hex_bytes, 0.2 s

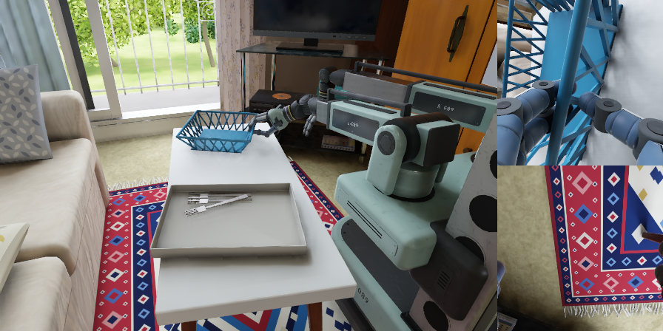R 323 577 1292, 0 100 0, -95 0 -31, 126, tips 0 -75 146, 12 74 147, -12 74 147. L 21 519 1161, -82 52 23, 55 83 9, 2, tips 0 8 143, 12 -11 147, -12 -13 148. Camera 991, 0 51 86, 100 0 0

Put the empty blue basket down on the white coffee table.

8008008008008008000008008008008008008008008008007FE804802800800800D4780087A8198007977FC8007AB7FC
